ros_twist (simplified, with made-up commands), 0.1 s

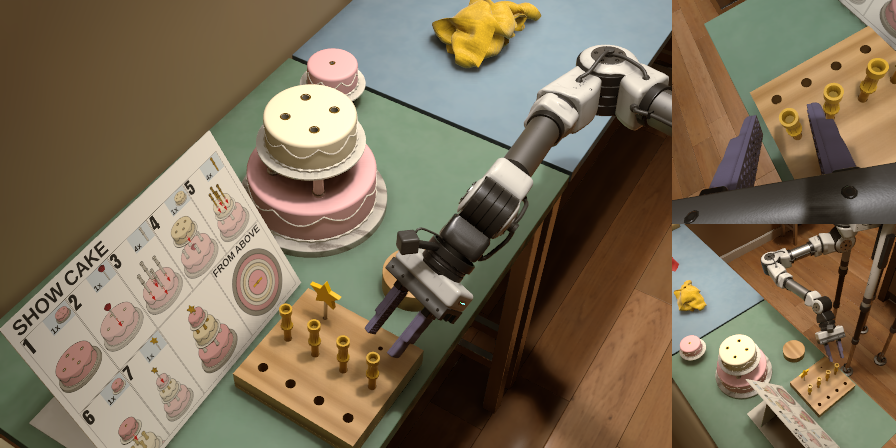R 462 521 144, -5 75 -66, 100 6 -1, 39. Base. Camera -121 974 1199, 56 -36 -75, -55 -84 -1

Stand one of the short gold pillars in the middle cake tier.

twist: {linear: {x: -0.006, y: 0.053, z: -0.104}, angular: {x: 0.00, y: 0.00, z: 0.00}}
gripper: {position: 0.039}
cmd_vel: {linear: {x: 0.000, y: 0.000}, angular: {z: 0.00}}
